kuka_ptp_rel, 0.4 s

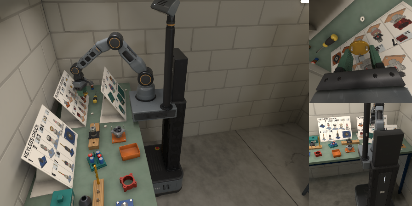R joints 8 30 100 1 53 15, 517 -61 173, -5 2 -100, 40 92 -1, 45. Torso joints 583. Base. Camera 253 1312 915, -16 -83 -54, -98 19 1

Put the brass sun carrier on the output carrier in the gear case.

PTP_REL {A1 -13.11, A2 -2.48, A3 4.05, A4 0.85, A5 -0.82, A6 9.45}
GRIP(35.5)
